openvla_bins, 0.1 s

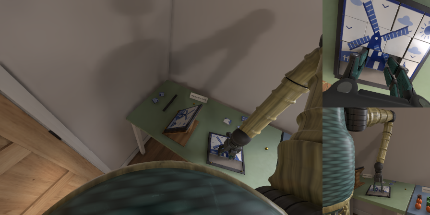R 412 297 861, 0 64 77, 96 22 -18, 56. Camera 883, 0 -64 -77

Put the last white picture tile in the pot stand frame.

129 127 127 130 122 133 146
